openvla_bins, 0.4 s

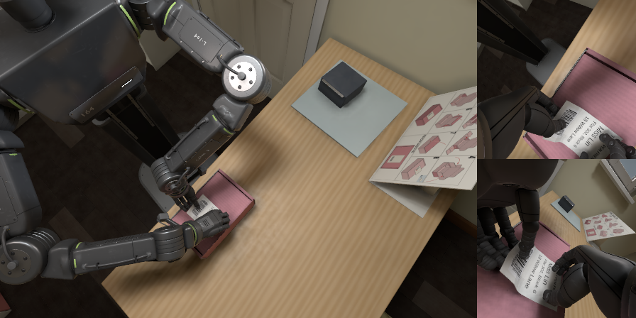R -75 194 792, 10 37 92, 80 -59 15, 34, tips 12 16 104, 18 62 105, 3 63 105, -10 63 102, -23 65 92. L -129 143 804, 42 79 45, 42 27 -87, 0, tips 14 -34 104, 18 -45 105, 4 -45 104, -11 -42 102, -23 -43 92. Base. Camera 1669, -8 -35 -93

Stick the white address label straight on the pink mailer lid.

128 128 128 128 128 128 112 128 128 128 128 129 129 128 128 128 128 128 128 128 128 128 128 128 128 128 128 128 44 128 134 128 128 121 128 128 122 128 128 122 128 128 120 128 128 128 128
